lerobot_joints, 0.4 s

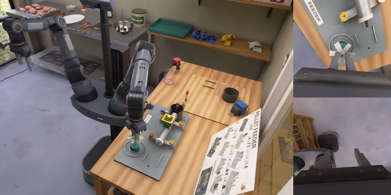R joints -32 -13 -24 88 -26 105 2, 301 -339 250, 0 0 -100, 0 -100 0, 70. L joints 1 4 -23 93 -18 75 130, 369 424 111, 0 1 -100, 49 87 1, 18. Torso joints 586. Base. Camera 993 742 910, -72 -31 -62, -44 90 5
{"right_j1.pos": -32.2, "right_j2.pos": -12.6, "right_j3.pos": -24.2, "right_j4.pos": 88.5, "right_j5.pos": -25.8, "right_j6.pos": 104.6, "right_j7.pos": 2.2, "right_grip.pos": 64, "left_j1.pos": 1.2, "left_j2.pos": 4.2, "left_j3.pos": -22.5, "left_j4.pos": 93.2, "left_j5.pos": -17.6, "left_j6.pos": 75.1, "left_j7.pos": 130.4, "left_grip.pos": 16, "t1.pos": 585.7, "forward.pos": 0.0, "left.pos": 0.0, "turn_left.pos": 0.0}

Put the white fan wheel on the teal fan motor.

{"right_j1.pos": -32.2, "right_j2.pos": -12.6, "right_j3.pos": -24.2, "right_j4.pos": 88.5, "right_j5.pos": -25.8, "right_j6.pos": 104.6, "right_j7.pos": 2.2, "right_grip.pos": 64, "left_j1.pos": 1.6, "left_j2.pos": 4.6, "left_j3.pos": -22.7, "left_j4.pos": 94.7, "left_j5.pos": -17.5, "left_j6.pos": 73.2, "left_j7.pos": 129.8, "left_grip.pos": 0, "t1.pos": 585.8, "forward.pos": 0.0, "left.pos": 0.0, "turn_left.pos": 0.0}
